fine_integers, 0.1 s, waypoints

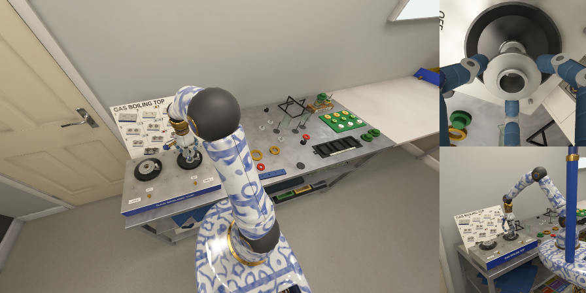R 490 142 1004, 0 0 -100, 100 -8 0, 57, tips 0 -37 147, 31 18 146, -32 18 146. Base. Camera 13 128 1595, 61 -19 -77, -31 -95 0
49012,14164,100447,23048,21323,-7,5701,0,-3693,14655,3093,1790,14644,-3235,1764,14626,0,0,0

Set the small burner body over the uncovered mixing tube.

49032,14222,99623,23047,21323,-7,4242,0,-2636,14390,1768,941,14244,-1887,931,14224,0,63,0
